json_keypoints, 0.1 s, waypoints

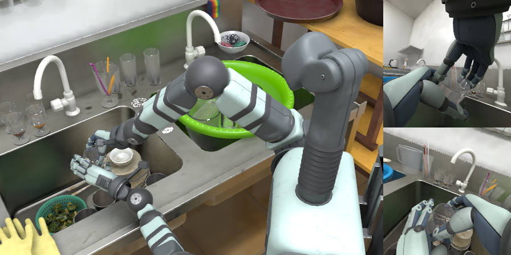R 627 -244 379, 46 27 -85, 61 -79 7, 65, tips 13 -3 105, 18 74 106, 3 76 105, -11 71 102. L 636 -244 359, 58 -78 -24, -75 -39 -53, 81, tips 13 10 103, 17 -89 104, 3 -89 106, -11 -90 103. Camera 161 598 1257, 16 -75 -65, -98 -18 -3
{"right": {"points": [572.4, -276.5, 480.7, 601.1, -210.1, 375.9, 653.2, -277.5, 382.3], "thumb": [13.1, -3.2, 105.3], "index": [17.6, 74.0, 105.7], "middle": [3.4, 75.8, 105.3], "ring": [-10.6, 70.6, 102.3]}, "left": {"points": [566.6, -150.4, 387.5, 598.6, -263.6, 331.8, 673.9, -224.0, 385.5], "thumb": [12.9, 10.2, 103.3], "index": [17.4, -89.0, 104.2], "middle": [3.2, -89.2, 105.7], "ring": [-10.9, -90.5, 102.6]}}

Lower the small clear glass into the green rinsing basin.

{"right": {"points": [573.0, -278.0, 480.9, 606.2, -218.3, 376.3, 649.0, -273.0, 381.9], "thumb": [13.4, 8.1, 107.4], "index": [17.5, 67.6, 105.8], "middle": [3.5, 71.0, 104.6], "ring": [-10.5, 69.5, 102.3]}, "left": {"points": [559.6, -141.8, 387.9, 592.1, -254.4, 331.4, 667.1, -215.1, 385.9], "thumb": [12.9, 10.3, 103.2], "index": [17.3, -88.7, 104.2], "middle": [3.2, -89.4, 105.7], "ring": [-10.8, -90.4, 102.6]}}
